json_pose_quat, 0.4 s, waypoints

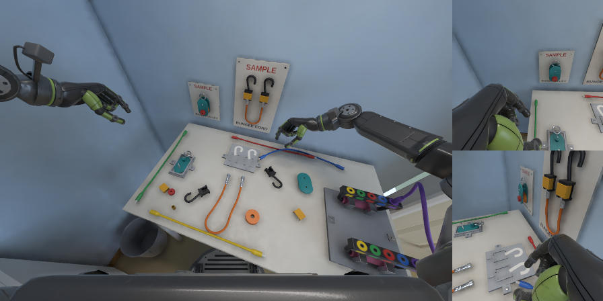R 524 -229 942, -29 53 -80, 84 55 6, 22, tips 15 21 124, 15 72 126, 7 44 74, -10 40 66, -21 39 60. L 470 307 1111, 5 -50 -86, -100 -9 -1, 22, tips 15 -21 124, 15 -72 125, 7 -44 74, -10 -40 66, -22 -39 60. Base. Head 0 50. Camera 99 0 1386, 64 0 -77, 0 -100 0
{"right": {"position": [0.524, -0.229, 0.942], "rotation": [0.265, -0.444, -0.838, -0.174], "gripper": 0.022, "thumb": [0.015, 0.021, 0.124], "index": [0.015, 0.072, 0.126], "middle": [0.007, 0.044, 0.074], "ring": [-0.010, 0.040, 0.066], "little": [-0.021, 0.039, 0.060]}, "left": {"position": [0.470, 0.307, 1.111], "rotation": [0.173, 0.713, -0.651, 0.196], "gripper": 0.022, "thumb": [0.015, -0.021, 0.124], "index": [0.015, -0.072, 0.125], "middle": [0.007, -0.044, 0.074], "ring": [-0.010, -0.040, 0.066], "little": [-0.022, -0.039, 0.060]}, "base": [0.000, 0.000, 0.000], "head": [0.001, 0.872]}

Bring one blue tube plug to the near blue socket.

{"right": {"position": [0.553, -0.200, 0.827], "rotation": [0.281, -0.444, -0.829, -0.192], "little": [-0.022, 0.039, 0.060]}, "left": {"thumb": [0.015, -0.020, 0.125], "index": [0.015, -0.073, 0.125], "middle": [0.007, -0.043, 0.074], "little": [-0.021, -0.039, 0.060]}}
